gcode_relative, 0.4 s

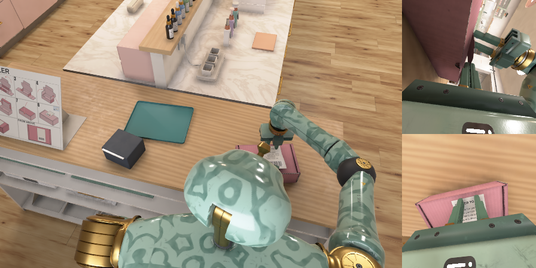R 622 -133 80, 13 3 -99, 18 -98 0, 25. L 515 -147 82, 93 -34 -11, 12 2 99, 0. Base. Camera -129 -4 1007, 63 12 -76, 16 -99 -2

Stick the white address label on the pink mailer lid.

T1 G91 G1 X-0.8 Y-0.4 Z-3.8
T2 G91 G1 X0.1 Y-0.2 Z6.8 A0.0 B0.0 C0.0 S15.8
